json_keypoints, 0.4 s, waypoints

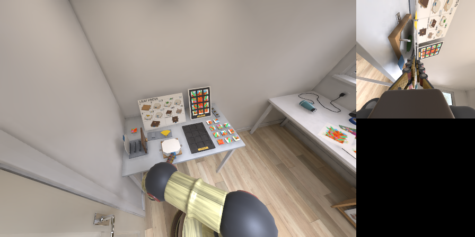R 473 209 68, 90 -39 -18, 21 4 98, 1. Base. Camera 54 192 930, 68 -4 -73, -6 -100 0
{"arm": {"points": [365.0, 256.2, 90.0, 470.9, 208.4, 58.0, 475.4, 209.3, 78.7]}, "base": [0.0, 0.0, 0.000]}

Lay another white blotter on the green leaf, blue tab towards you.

{"arm": {"points": [364.2, 256.1, 70.6, 471.9, 208.8, 44.8, 475.0, 209.3, 64.6]}, "base": [-0.2, -0.2, 0.000]}
